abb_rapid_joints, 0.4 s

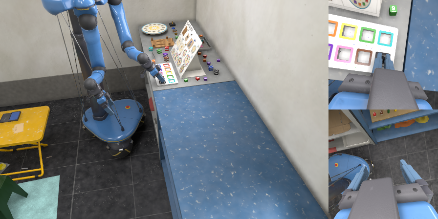R joints 73 -7 120 28 -112 -84, 259 -464 773, 40 16 -90, 38 -93 0, 94. L joints -51 27 80 -33 -95 68, 518 -132 813, 52 22 -83, 40 -92 0, 11. Torso joints 586. Base. Camera 972 -1713 1884, -21 74 -63, 97 24 -4
T_ROB_R: MoveAbsJ [72.7,-7.3,120.1,28.1,-112.4,-83.9], vmax, fine, tool0;
T_ROB_R: g_MoveTo 94.0;
T_ROB_L: MoveAbsJ [-50.9,26.9,79.5,-32.8,-95.0,67.9], vmax, fine, tool0;
T_ROB_L: g_MoveTo 11.1;
Set_torso [585.8];
Set_base [0.0,0.0,0.0];

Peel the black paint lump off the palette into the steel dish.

T_ROB_L: MoveAbsJ [-50.7,27.2,81.8,-32.9,-97.0,66.4], vmax, fine, tool0;
T_ROB_L: g_MoveTo 0.1;
